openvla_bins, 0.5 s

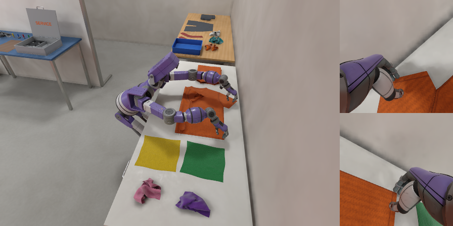R 392 163 1526, 1 76 65, 92 24 -30, 29, tips 15 25 124, 21 69 126, 4 69 125, -12 70 122. L 569 -119 1855, 1 76 65, -93 -23 28, 30, tips 15 -24 124, 21 -69 125, 4 -69 125, -12 -70 122. Base. Camera 1956, 2 -75 -66

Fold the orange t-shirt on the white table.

132 131 134 128 128 128 78 128 128 128 128 128 128 128 128 128 128 128 128 131 133 133 128 127 128 79 128 128 128 128 128 128 128 128 128 128 128 128 128 128 128
